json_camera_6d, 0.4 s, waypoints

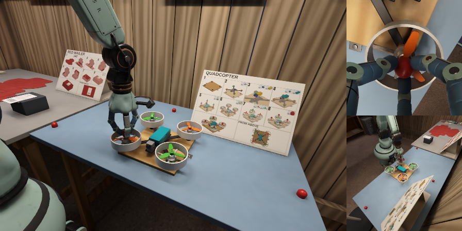R -167 58 566, -6 89 45, -58 34 -74, 19, tips 0 -17 146, 15 9 146, -15 9 146. Base. Camera 406, 7 -89 -45
{"arm": {"position": [-0.167, 0.058, 0.566], "rotation": [0.815, 0.305, -0.493, -0.577, 0.338, -0.744], "gripper": 0.019, "thumb": [0.000, -0.017, 0.146], "index": [0.015, 0.009, 0.146], "middle": [-0.015, 0.009, 0.146]}, "base": [0.000, 0.000, 0.000]}

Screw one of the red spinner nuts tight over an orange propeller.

{"arm": {"position": [-0.168, 0.058, 0.566], "rotation": [0.829, 0.297, -0.474, -0.556, 0.345, -0.756], "gripper": 0.021, "thumb": [0.000, -0.020, 0.147], "index": [0.017, 0.010, 0.147], "middle": [-0.017, 0.010, 0.146]}, "base": [0.000, 0.000, 0.000]}
